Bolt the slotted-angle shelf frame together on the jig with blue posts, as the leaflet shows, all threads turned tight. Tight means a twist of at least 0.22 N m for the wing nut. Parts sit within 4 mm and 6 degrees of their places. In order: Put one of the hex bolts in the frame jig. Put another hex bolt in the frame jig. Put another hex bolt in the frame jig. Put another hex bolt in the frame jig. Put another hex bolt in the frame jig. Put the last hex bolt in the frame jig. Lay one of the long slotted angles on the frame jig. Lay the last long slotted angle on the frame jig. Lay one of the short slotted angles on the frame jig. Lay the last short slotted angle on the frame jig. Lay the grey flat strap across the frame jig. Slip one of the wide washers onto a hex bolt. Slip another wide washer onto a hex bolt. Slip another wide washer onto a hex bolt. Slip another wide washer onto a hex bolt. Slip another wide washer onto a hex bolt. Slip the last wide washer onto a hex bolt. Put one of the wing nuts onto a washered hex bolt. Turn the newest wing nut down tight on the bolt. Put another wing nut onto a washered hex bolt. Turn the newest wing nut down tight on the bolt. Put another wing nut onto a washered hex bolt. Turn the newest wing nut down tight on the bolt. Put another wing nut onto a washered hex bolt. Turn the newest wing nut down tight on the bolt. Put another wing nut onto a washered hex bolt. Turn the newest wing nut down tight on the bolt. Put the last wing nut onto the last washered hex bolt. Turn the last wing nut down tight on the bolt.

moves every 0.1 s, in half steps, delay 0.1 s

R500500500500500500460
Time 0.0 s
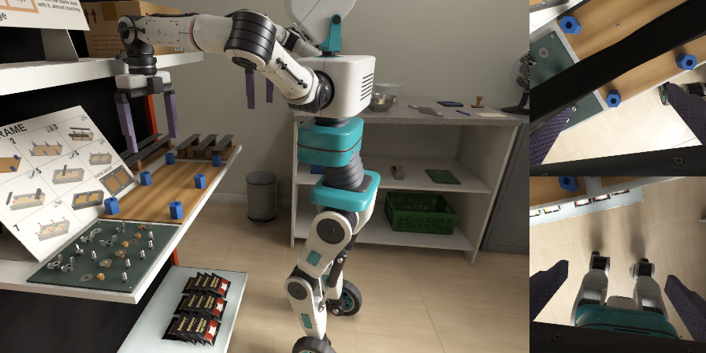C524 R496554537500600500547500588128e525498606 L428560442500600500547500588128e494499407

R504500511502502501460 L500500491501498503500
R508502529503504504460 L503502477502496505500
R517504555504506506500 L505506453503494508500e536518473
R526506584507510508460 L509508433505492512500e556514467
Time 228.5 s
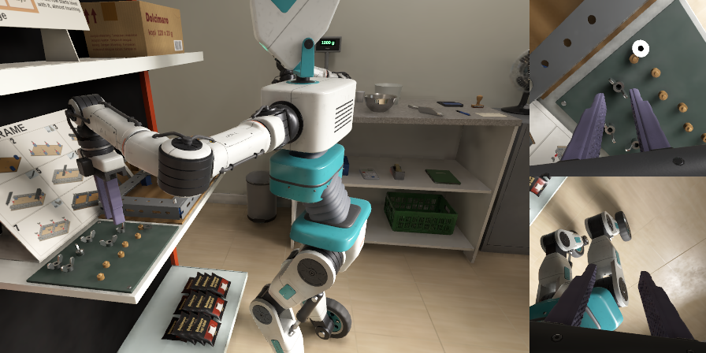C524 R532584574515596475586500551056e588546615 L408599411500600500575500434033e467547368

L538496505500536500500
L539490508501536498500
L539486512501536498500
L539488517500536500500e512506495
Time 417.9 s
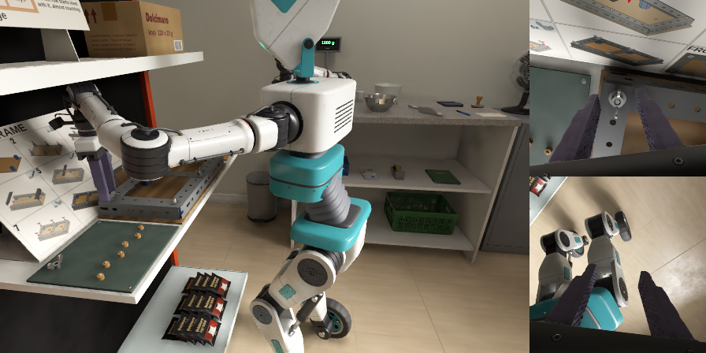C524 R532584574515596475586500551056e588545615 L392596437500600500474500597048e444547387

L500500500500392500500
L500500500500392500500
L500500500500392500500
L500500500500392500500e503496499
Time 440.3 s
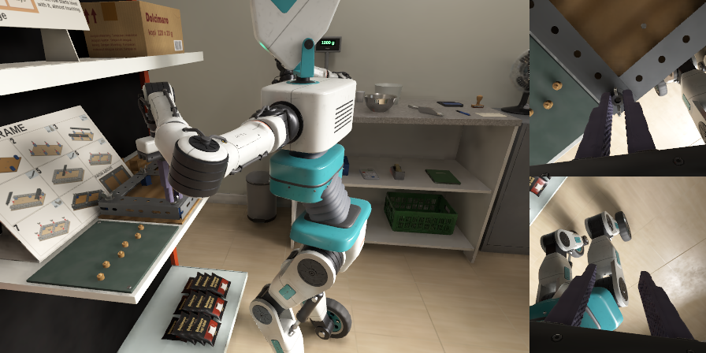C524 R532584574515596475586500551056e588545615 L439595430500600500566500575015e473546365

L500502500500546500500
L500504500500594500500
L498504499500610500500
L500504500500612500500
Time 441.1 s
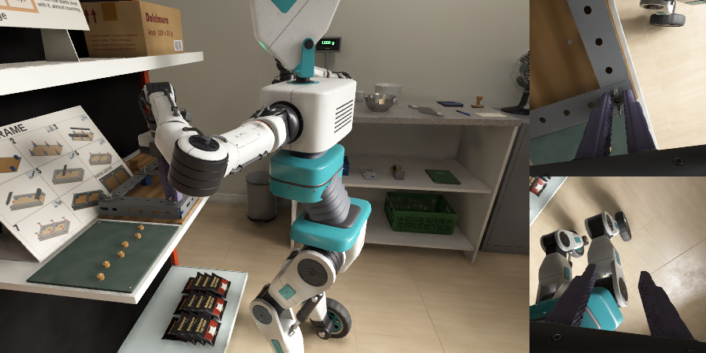C524 R532584575515596475586500551056e588545615 L439595430500600500591500460015e473546365

L500502500500612500500
L500502500500612500500
L500502500500612500500
L500502500500610500500
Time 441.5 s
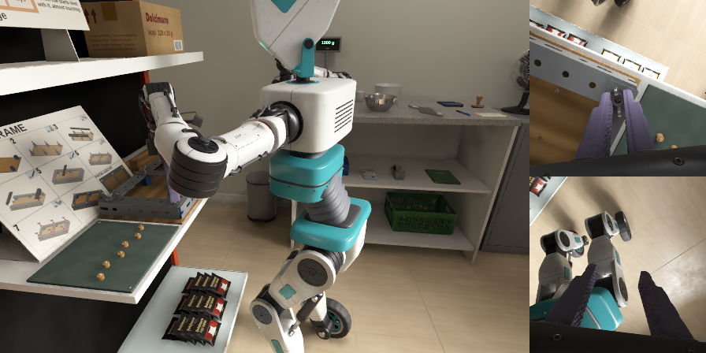C524 R532584574515596475586500551056e588545615 L439595430500600500531500405015e473546365

L501502498500610500500e498508499
L501502498500606500532
L501500498500576500500
L501500498500534500500
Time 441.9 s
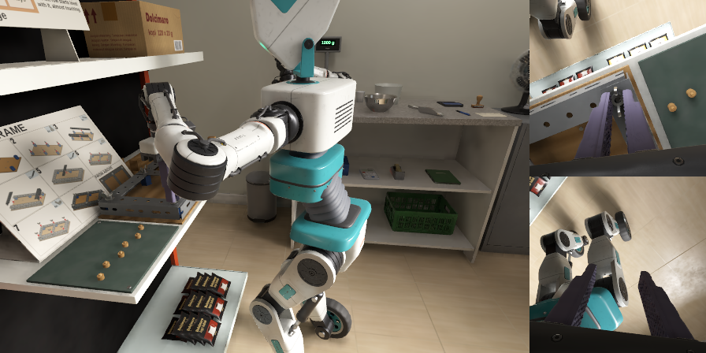C524 R532584575515596475586500550056e588545615 L439595430500600500455500411015e472547366

L501500498500472500500
L501500498500418500500
L499500502500394500500
L499500502500390500500
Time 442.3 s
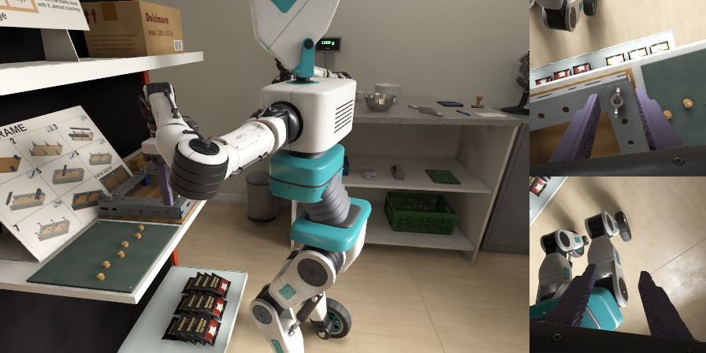C524 R532584574515596475586500551056e588545615 L439595430500600500485500401048e473547365

L498500499500390500500
L500500500500390500500
L500500500500390500500e497502501
L500500500501390498500
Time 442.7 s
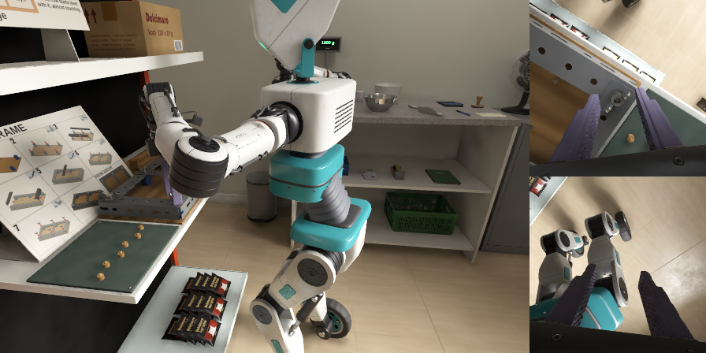C524 R532584574515596475586500551056e588545615 L439595430500600500562500422048e473546365

L500500500500390500500
L500500500500390500500
L500500500500390500500
L500500500501390498500
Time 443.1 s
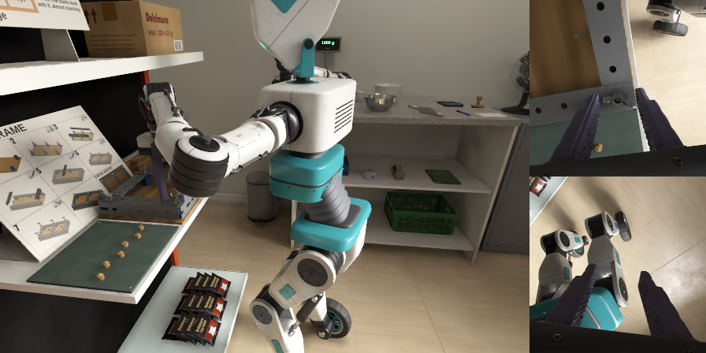C524 R532584574515596475586500551056e588545615 L439595430500600500600500493048e473546365

L500500500500390500500e498504499
L500500500500390500500
L500500500500390500500
L500500500501390498500
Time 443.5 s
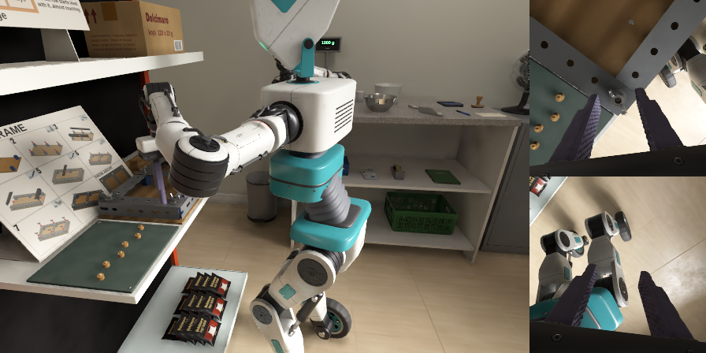C524 R532584574515596475586500551056e588545615 L439595430499600500573500569048e473546365

L500500500501390498500
L500500500500390500500
L500500500500390500500e496504503
L500500500500390500500
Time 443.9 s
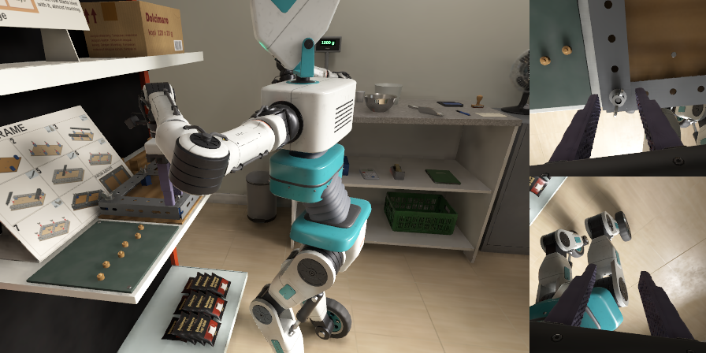C524 R532584574515596475586500551056e588545615 L439595430500600500499500600048e474545365

L500500500500390500500
L502500501501390498500
L500500500501390498500
L500500500500390500500
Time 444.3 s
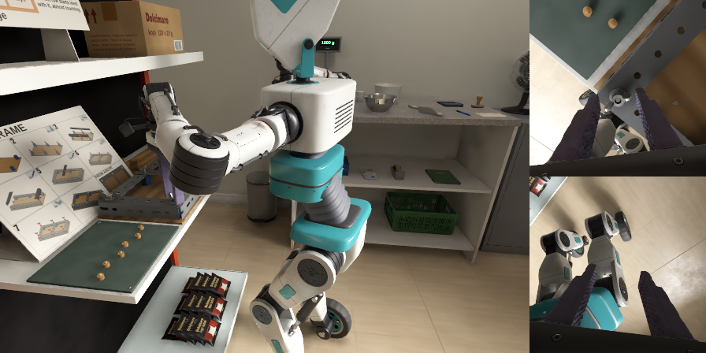C524 R532584574515596475586500550056e588546615 L439595430500600500425500566048e474545365

L500500500500390500500
L500500500500396500460
L500500500500424500460e497504501
L500500500500458500460
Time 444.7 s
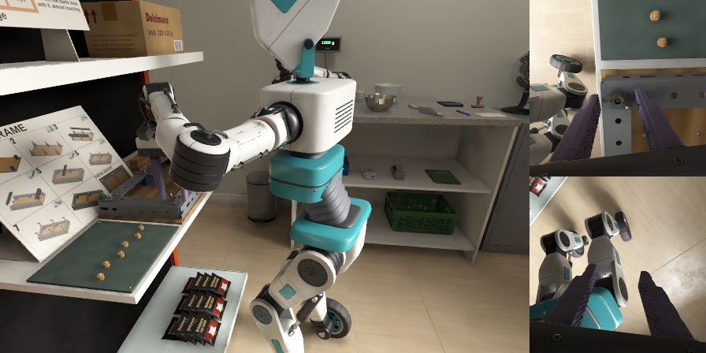C524 R532584574515596475586500551056e588545615 L439595430500600500400500495046e474543365

L500500500500482500465
hold
hold
hold
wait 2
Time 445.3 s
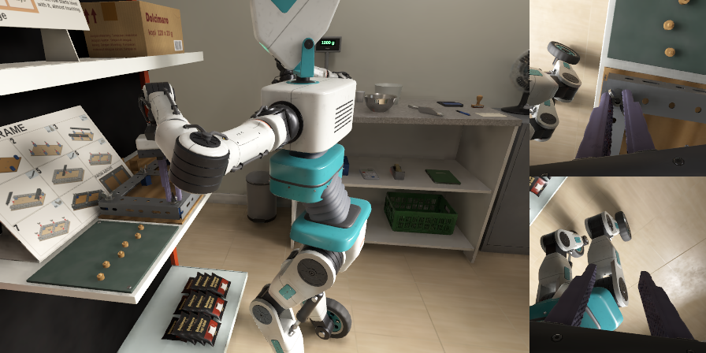C524 R532584574515596475586500551056e588545615 L439595430500600500402500482015e474544365

L500500500500546500500
L500500500500590500500
L500502500500606500500
L500502500500608500500
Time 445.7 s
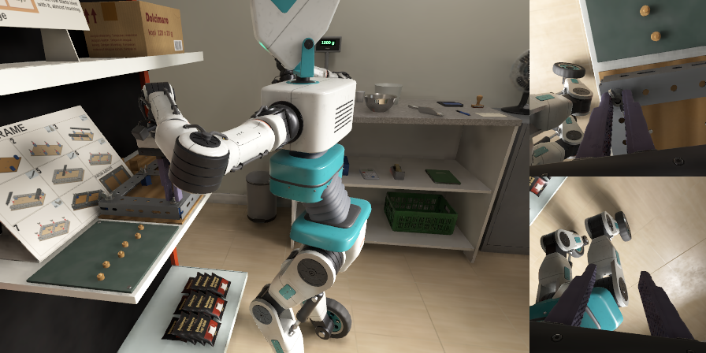C524 R532584574515596475586500551056e588545615 L439595430500600500403500525015e474544365

L500500500500608500500
L500500500500608500500
L500500500500608500500e498506499
L500500500500610500500
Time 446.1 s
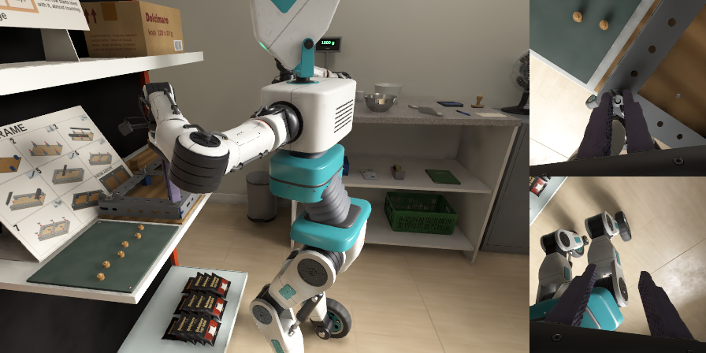C524 R532584574515596475586500551056e588545615 L439595430500600500451500587015e474544365

L500500500500610500500
L500500500500608500500
L500500500500608500500
L500500500500608500500e495508502
